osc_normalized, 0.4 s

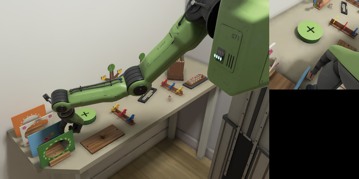R 509 -407 56, 38 -2 -93, -85 -41 -34, 15, tips 15 26 124, 16 67 125, 6 44 73, -10 40 66. Base. Camera 604 466 818, -36 -76 -54, -91 41 2

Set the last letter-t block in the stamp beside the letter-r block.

[-0.017, -0.010, -0.016, 0.000, 0.000, 0.000, 0.60, 0.000, 0.000, 0.000, -0.001, 0.007, 0.000, 0.000, 0.000, 0.000, 0.000, 0.000, 0.000, 0.000, 0.000, 0.000]
